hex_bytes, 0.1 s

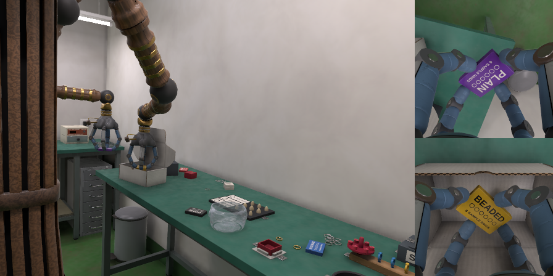R -323 367 1578, -2 100 -3, -14 3 99, 69, tips 0 -42 179, 33 1 178, 0 46 179, -32 0 176. L -558 303 1700, 0 100 0, -99 0 -14, 69, tips 0 44 179, 28 0 174, 1 -45 178, -38 0 179. Base. Camera 1270, 1 12 99, 100 -6 0

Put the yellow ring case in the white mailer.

7F980A89B85182E803B91800800800800800800800800800800800800800800800800800800B88800800800800800800800800800800800800800800800
